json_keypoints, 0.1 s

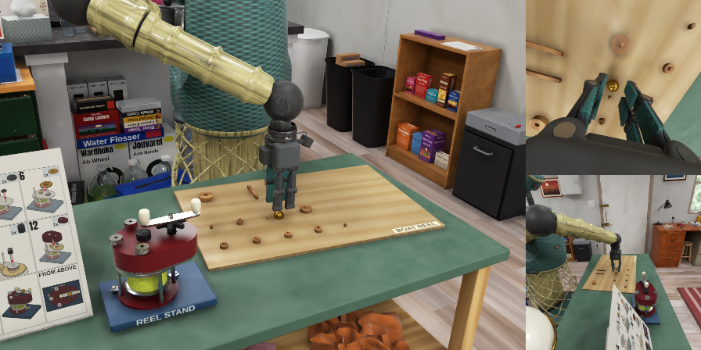R 655 131 59, 0 0 -100, 95 31 0, 32. Camera 1755 49 631, -91 3 -42, 3 100 2
{"arm": {"points": [654.7, 130.7, 179.5, 630.5, 122.6, 59.4, 679.5, 138.6, 59.5]}}

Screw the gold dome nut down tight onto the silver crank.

{"arm": {"points": [654.7, 129.9, 176.8, 630.1, 121.9, 56.7, 679.7, 138.0, 56.8]}}
